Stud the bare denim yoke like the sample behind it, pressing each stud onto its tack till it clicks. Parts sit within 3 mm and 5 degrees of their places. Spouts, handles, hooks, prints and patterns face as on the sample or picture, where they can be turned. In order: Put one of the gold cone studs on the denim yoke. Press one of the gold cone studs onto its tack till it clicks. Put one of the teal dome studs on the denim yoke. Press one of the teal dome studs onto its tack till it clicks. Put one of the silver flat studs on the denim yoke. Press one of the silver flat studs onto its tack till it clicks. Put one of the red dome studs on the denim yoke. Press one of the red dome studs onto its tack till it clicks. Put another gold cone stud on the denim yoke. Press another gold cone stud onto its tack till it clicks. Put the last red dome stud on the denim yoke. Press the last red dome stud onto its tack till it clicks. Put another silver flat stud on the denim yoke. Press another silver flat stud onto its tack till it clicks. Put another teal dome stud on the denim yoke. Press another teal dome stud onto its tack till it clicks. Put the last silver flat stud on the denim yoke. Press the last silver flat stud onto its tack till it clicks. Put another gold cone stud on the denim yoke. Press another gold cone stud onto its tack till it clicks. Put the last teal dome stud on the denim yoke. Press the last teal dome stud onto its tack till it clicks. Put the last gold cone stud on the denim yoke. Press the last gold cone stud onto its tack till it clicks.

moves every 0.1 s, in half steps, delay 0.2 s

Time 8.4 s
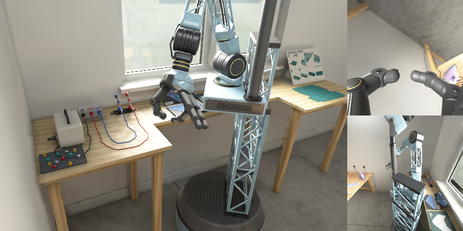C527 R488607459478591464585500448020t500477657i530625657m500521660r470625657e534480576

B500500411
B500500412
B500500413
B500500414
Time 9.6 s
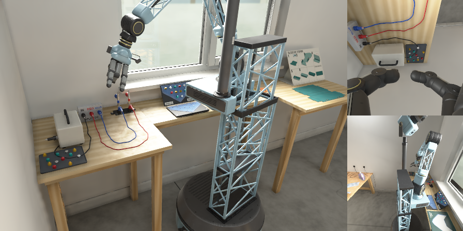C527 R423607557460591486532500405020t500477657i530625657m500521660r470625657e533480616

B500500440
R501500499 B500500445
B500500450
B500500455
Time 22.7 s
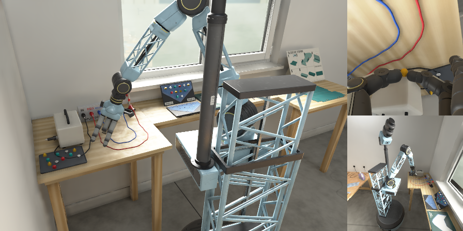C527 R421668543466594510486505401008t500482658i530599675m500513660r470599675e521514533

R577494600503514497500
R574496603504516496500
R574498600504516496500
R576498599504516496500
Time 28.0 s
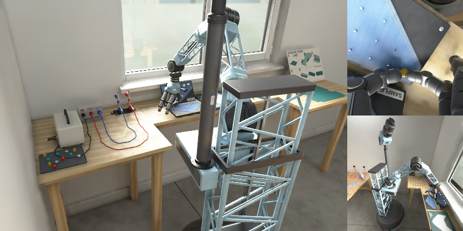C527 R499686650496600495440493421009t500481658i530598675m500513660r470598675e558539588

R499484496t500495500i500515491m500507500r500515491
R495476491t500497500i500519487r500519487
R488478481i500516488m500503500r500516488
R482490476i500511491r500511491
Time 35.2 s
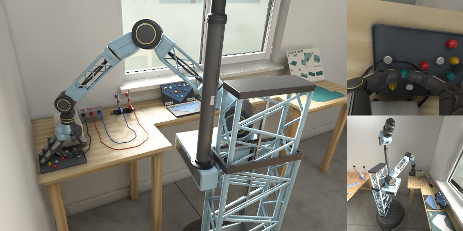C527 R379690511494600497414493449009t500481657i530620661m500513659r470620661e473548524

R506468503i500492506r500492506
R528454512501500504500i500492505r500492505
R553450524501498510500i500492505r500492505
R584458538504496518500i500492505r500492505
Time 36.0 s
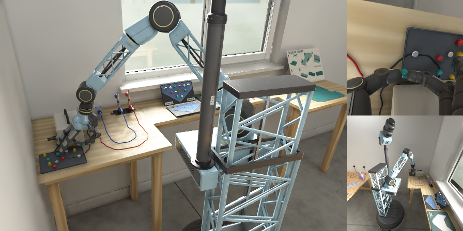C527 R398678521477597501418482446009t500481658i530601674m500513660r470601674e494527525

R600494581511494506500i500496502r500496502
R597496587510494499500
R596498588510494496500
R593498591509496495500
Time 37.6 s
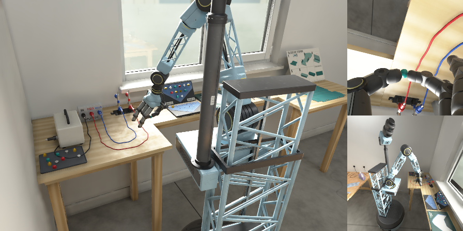C527 R472676594482597519428500430008t500481658i530595677m500513660r470595677e540513546

R580500603507496493500
R577498603507494493500
R579498605504494493500e542514540
R574498606499494493500e536520546
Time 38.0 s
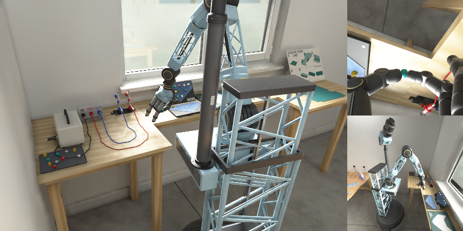C527 R488676615485596522432506427008t500481658i530595677m500513660r470595677e549515555

R567500607493494490500e537528556
R564500607483494488500e544540572
R563500606473494487500e549554586
R559502602469494491500e548564590
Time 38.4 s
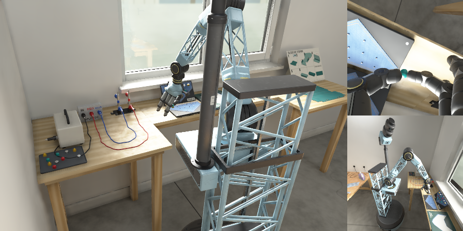C527 R503676636490598516435506424008t500481658i530595677m500513660r470595677e558520566

R555506597472496491500e541568586
R545512579480498494500e528560570
R532520553489498497500e515544550
R516520526
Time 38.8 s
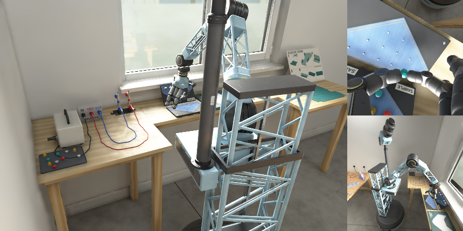C527 R513677655496600496438494422008t500481658i530595677m500513660r470595677e567533583

R507510510
hold
R499500499
R499500499
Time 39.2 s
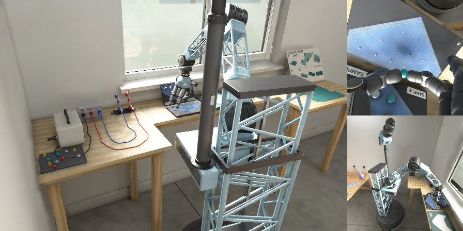C527 R516680658496600494439493421008t500481658i530595677m500513660r470595677e567537587

hold
hold
R500510500
R499526499
R499534499
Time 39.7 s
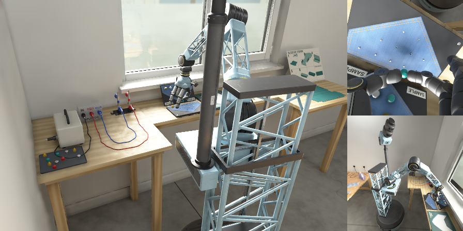C527 R516680658496600495439493421008t500481658i530595677m500513660r470595677e567537587

R499526499
R500516500
R500514500
R500510500
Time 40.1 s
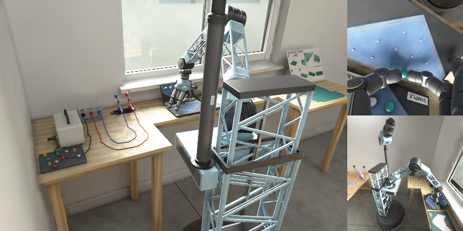C527 R515685658496600495439493421008t500481658i530595677m500513660r470595677e566539589

hold
hold
hold
Rt500504498m500495498r500499500
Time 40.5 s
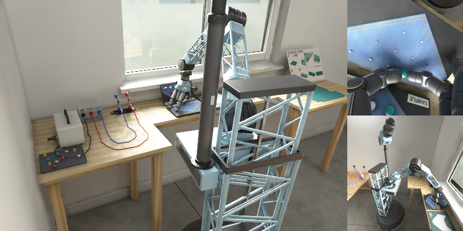C527 R516686658495600494439492421008t500481658i530595676m500513660r470596676e567540590

Rt500501499m500498499r500499500
R500500500t500499500m500501500r500500501
Rr500500501
R499498499t500498500m500501500
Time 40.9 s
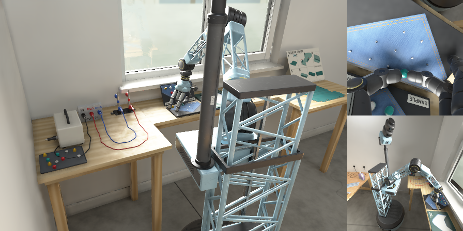C527 R515686658495600494439492421009t500482658i530595676m500514660r470596676e567540590

R499496499t500498500m500502500r500500499
R499488496t500496500m500504500r500501499
R495482491t500496500m500505500r500500499
R485482481t500497500i500510495m500505500r500509495
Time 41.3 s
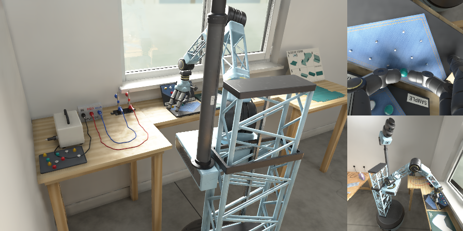C527 R515685658496600494439493421013t500479658i530595677m500516660r470596676e567539589

R479492476t500499500i500517491r500517490
R485510481i500521487
R495524491i500519487r500516489
R500532500r500513490
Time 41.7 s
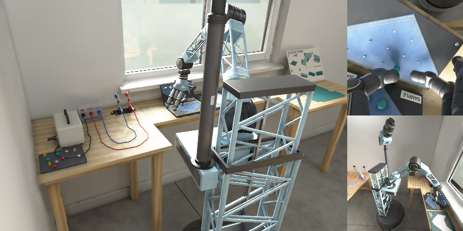C527 R512684654496600495439493421020t500477658i530610669m500520660r470610668e565537587

R500534500i500508493
R499534499t500498505
R497526497t500497506i500502498
R494500494t500495508i500503498
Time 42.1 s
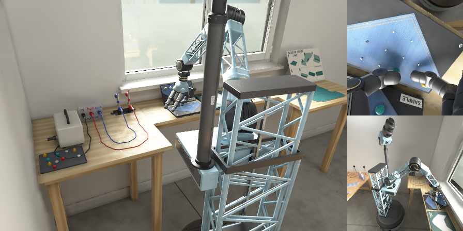C527 R513686655496600496438495421017t500481651i530620661m500520660r470623659e564538588

R493478493t500494509i500503498
R496476496t500494509i500504496
Rt500497505i500502498
Rt500501499i500503497r500501499
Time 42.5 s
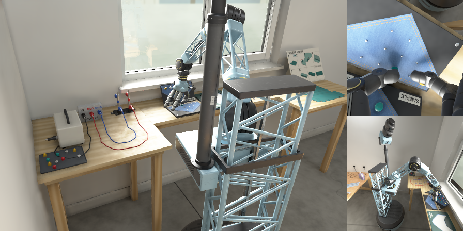C527 R512684654496600495439494421021t500476659i530622660m500521660r470623658e564537587

R500500500i500503497
Rt500503497i500505496r500501499
hold
R499498499t500499499m500502500
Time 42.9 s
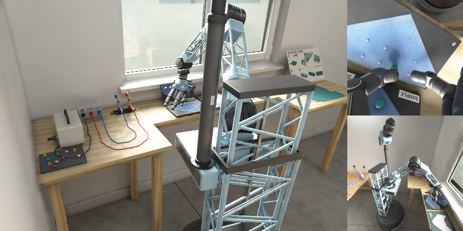C527 R512683654496600495439493421021t500476659i530620661m500521660r470624657e565536587

R497486494t500498499r500501500
R492474486504498501500m500502500
R478470460511496503500
R462474434517490503500
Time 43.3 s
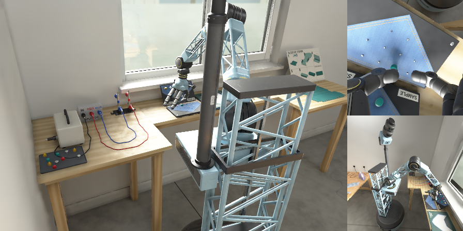C527 R511680653496600495439494421023t500475658i530623659m500522660r470625656e565534585

R449480413524486505500
R445484406530482508500
R444486399531478509500
R440488394527476508500
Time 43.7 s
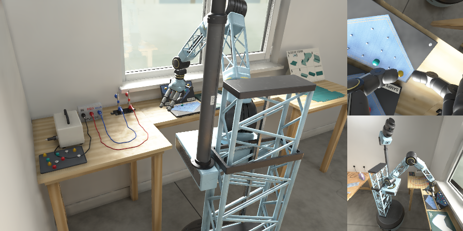C527 R503676638492599511446505416024t500475658i530623658m500523660r470625657e560523570

R434490394518476505500
R434490397511476503500
R433492401504476501500
R430492401501474501500
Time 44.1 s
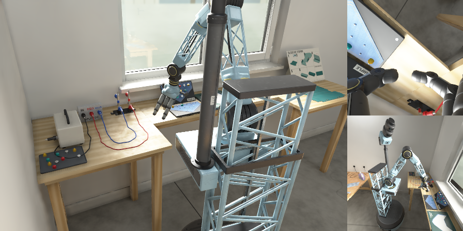C527 R490674617485596523460516410024t500475658i530623658m500523660r470625657e550514553

R427494404500474500500
R427494404500476500500
R427498404497476500500
R424498407497476500500
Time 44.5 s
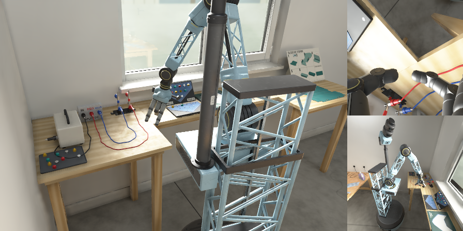C527 R476672598481596522476517404024t500475658i530623658m500523660r470625657e544511545

R423498408499474501500
R421498407499474501500
R421498407499476501500
R421498409500476503500
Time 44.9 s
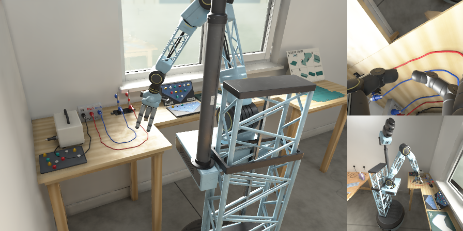C527 R460672579478596518493516402024t500475658i530623658m500523660r470625657e538511540

R418500409500476503500
R420500408500474503500
R420500411500474503500
R420500411500474503500e454512481
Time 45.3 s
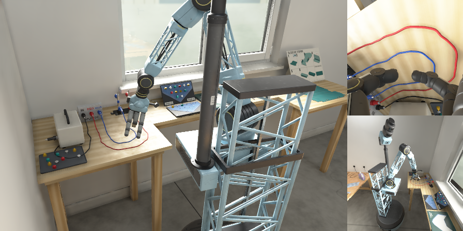C527 R444672560474596514509517402024t500475658i530623658m500523660r470625657e530512537

R418500412501476504500e451514481
R417502411501476504500e449516482
R418502412501476504500
R417502414501476504500
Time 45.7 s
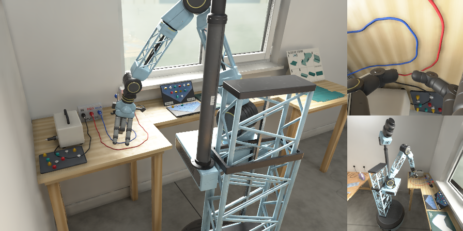C527 R428672542470595510526518405024t500475658i530623658m500523660r470625657e520515533

R415504415501476504500
R414504416501476501500
R412504418501476499500
R410506420502476493500
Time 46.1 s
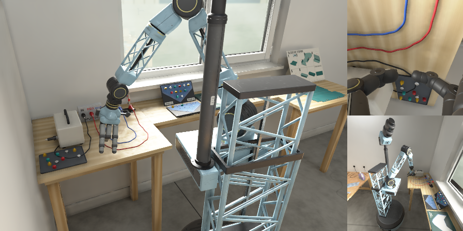C527 R411673525468594506541520411024t500475658i530623658m500523660r470625657e509520531

R407508423500476486500
R405512427499476479500e409578527
R404516437499476473500e398584501
R405520444501478469500e393586470
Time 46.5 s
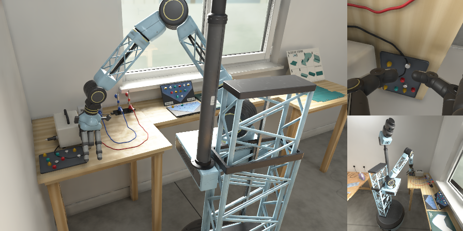C527 R392674509476597502557515419024t500475658i530623658m500523660r470625657e493532536

R406524449501482472500e393592458
R412528452502486476500
R433532465502490484500
R458532479500494492500
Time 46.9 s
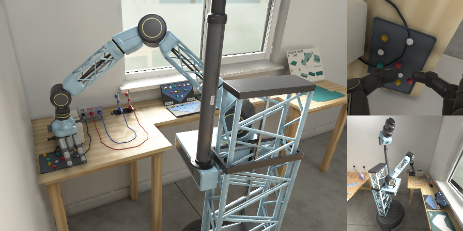C527 R374679498497600500569502428024t500475658i530623658m500523660r470625657e472551530

R482522493
hold
hold
hold
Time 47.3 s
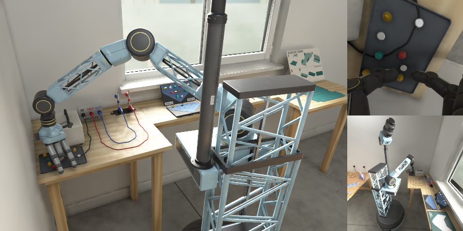C527 R368684495501600500571499430024t500475658i530623658m500523660r470625657e465559527

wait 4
R500498500
hold
hold
hold
R500514503t500504500m500497500
